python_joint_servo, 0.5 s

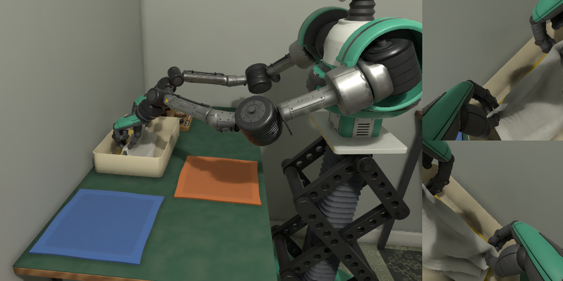R joints 46 28 -36 73 29 -56 18, 662 -220 72, 11 -2 -99, 99 11 10, 2, tips 17 41 122, 24 59 125, 6 58 125, -10 43 56, -22 41 51. L joints 62 1 -58 50 22 -53 35, 672 -32 72, 11 0 -99, -97 23 -11, 4, tips 16 -41 122, 23 -60 125, 6 -60 125, -10 -43 56, -22 -41 51. Torso joints 298. Base. Camera 392 895 557, 1 -90 -44, -100 -3 4
right.servo_j([0.802, 0.486, -0.630, 1.271, 0.504, -0.980, 0.309])
right.gripper.move(0.002)
right.move_thumb(0.017, 0.041, 0.122)
right.move_index(0.024, 0.059, 0.125)
right.move_middle(0.006, 0.058, 0.125)
right.move_ring(-0.010, 0.043, 0.056)
right.move_little(-0.022, 0.041, 0.051)
left.servo_j([1.081, 0.015, -1.013, 0.874, 0.387, -0.919, 0.603])
left.gripper.move(0.004)
left.move_thumb(0.016, -0.041, 0.122)
left.move_index(0.023, -0.060, 0.125)
left.move_middle(0.006, -0.060, 0.125)
left.move_ring(-0.010, -0.043, 0.056)
left.move_little(-0.022, -0.041, 0.051)
torso.move(0.298)
base.move(0.000, 0.000, 0.000)

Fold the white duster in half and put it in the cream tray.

right.servo_j([0.819, 0.535, -0.636, 1.367, 0.566, -1.116, 0.332])
right.gripper.move(0.000)
right.move_thumb(0.017, 0.052, 0.119)
right.move_index(0.023, 0.050, 0.122)
right.move_middle(0.006, 0.051, 0.121)
right.move_ring(-0.011, 0.043, 0.056)
right.move_little(-0.021, 0.041, 0.051)
left.servo_j([1.072, 0.073, -0.988, 1.039, 0.439, -1.080, 0.599])
left.gripper.move(0.000)
left.move_thumb(0.017, -0.051, 0.118)
left.move_index(0.022, -0.052, 0.122)
left.move_middle(0.006, -0.053, 0.122)
left.move_little(-0.021, -0.041, 0.051)
torso.move(0.299)
